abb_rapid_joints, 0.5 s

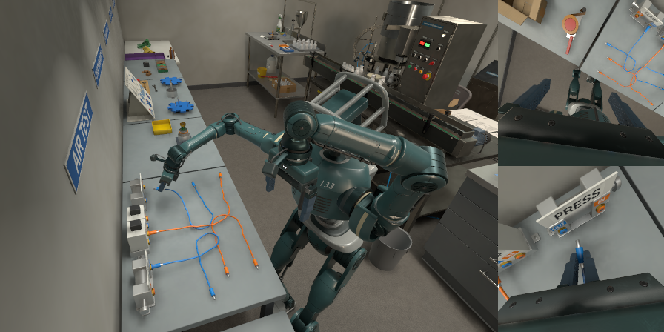R joints 100 83 -110 94 -110 64 52, 475 -550 94, 35 -26 -90, -56 -83 2, 11. L joints 160 17 -130 71 -28 107 -142, 393 139 501, 0 0 -100, 0 -100 0, 110. Torso joints 402. Base. Camera 777 482 952, -50 -64 -58, -81 59 5
T_ROB_R: MoveAbsJ [100.4,82.8,-109.9,94.1,-110.2,63.9,51.6], vmax, fine, tool0;
T_ROB_R: g_MoveTo 11.5;
T_ROB_L: MoveAbsJ [159.9,17.4,-129.8,70.8,-27.7,106.8,-141.6], vmax, fine, tool0;
T_ROB_L: g_MoveTo 110.0;
Set_torso [402.5];
Set_base [0.0,0.0,0.0];

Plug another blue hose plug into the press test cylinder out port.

T_ROB_R: MoveAbsJ [95.1,80.0,-111.3,87.3,-102.4,51.9,31.0], vmax, fine, tool0;
T_ROB_R: g_MoveTo 0.2;
T_ROB_L: MoveAbsJ [159.9,17.5,-129.8,70.9,-27.7,106.8,-141.6], vmax, fine, tool0;
Set_base [-0.1,0.0,0.0];
